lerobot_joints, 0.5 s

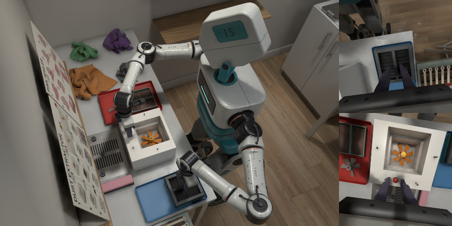R joints 95 9 -89 71 -85 93 -123, 513 -12 150, 0 0 -100, -10 100 0, 37. L joints 106 75 -112 136 -91 83 -113, 312 289 86, 0 0 -100, -12 99 0, 32. Torso joints 338. Base. Camera 541 709 1386, -17 -52 -84, -96 26 3
{"right_j1.pos": 95.2, "right_j2.pos": 9.0, "right_j3.pos": -89.3, "right_j4.pos": 71.4, "right_j5.pos": -85.2, "right_j6.pos": 93.0, "right_j7.pos": -123.1, "right_grip.pos": 29, "left_j1.pos": 106.0, "left_j2.pos": 74.9, "left_j3.pos": -111.6, "left_j4.pos": 135.6, "left_j5.pos": -91.5, "left_j6.pos": 83.1, "left_j7.pos": -113.4, "left_grip.pos": 25, "t1.pos": 338.1, "forward.pos": 0.0, "left.pos": 0.0, "turn_left.pos": 0.0}

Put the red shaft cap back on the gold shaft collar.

{"right_j1.pos": 94.0, "right_j2.pos": 9.3, "right_j3.pos": -90.1, "right_j4.pos": 72.4, "right_j5.pos": -86.5, "right_j6.pos": 91.4, "right_j7.pos": -122.5, "right_grip.pos": 0, "left_j1.pos": 106.0, "left_j2.pos": 74.9, "left_j3.pos": -111.6, "left_j4.pos": 135.6, "left_j5.pos": -91.5, "left_j6.pos": 83.1, "left_j7.pos": -113.4, "left_grip.pos": 25, "t1.pos": 338.1, "forward.pos": 0.0, "left.pos": 0.0, "turn_left.pos": 0.0}
